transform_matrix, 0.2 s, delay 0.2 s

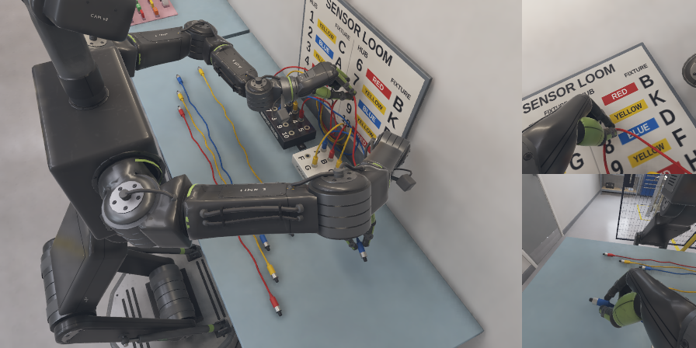R 455 -325 92, 4 -51 -86, -97 17 -15, 3, tips 17 34 124, 16 58 126, 7 44 64, -11 42 57, -22 41 52. L 586 -27 246, 79 -29 -54, -56 0 -83, 0, tips 15 -41 125, 16 -53 126, 7 -45 63, -10 -43 56, -22 -42 51. Base. Camera 76 -614 896, 26 55 -79, 91 -42 0
right matrix: -0.227 -0.973 0.041 0.455 -0.843 0.175 -0.508 -0.325 0.487 -0.150 -0.860 0.092; gripper: 0.003; thumb: 0.017 0.034 0.124; index: 0.016 0.058 0.126; middle: 0.007 0.044 0.064; ring: -0.011 0.042 0.057; little: -0.022 0.041 0.052
left matrix: -0.241 -0.564 0.790 0.586 -0.957 0.003 -0.289 -0.027 0.161 -0.826 -0.541 0.246; gripper: 0.000; thumb: 0.015 -0.041 0.125; index: 0.016 -0.053 0.126; middle: 0.007 -0.045 0.063; ring: -0.010 -0.043 0.056; little: -0.022 -0.042 0.051
base: 0.000 0.000 0.000

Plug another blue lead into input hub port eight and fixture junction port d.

right matrix: -0.468 -0.878 0.098 0.460 -0.831 0.400 -0.387 -0.302 0.301 -0.263 -0.917 0.119; gripper: 0.000; thumb: 0.017 0.041 0.122; index: 0.017 0.051 0.124; middle: 0.007 0.045 0.064; little: -0.022 0.041 0.053
left matrix: -0.240 -0.564 0.790 0.586 -0.958 0.004 -0.288 -0.027 0.160 -0.825 -0.541 0.246; thumb: 0.017 -0.057 0.119; index: 0.019 -0.036 0.119; ring: -0.010 -0.044 0.055; little: -0.021 -0.042 0.051
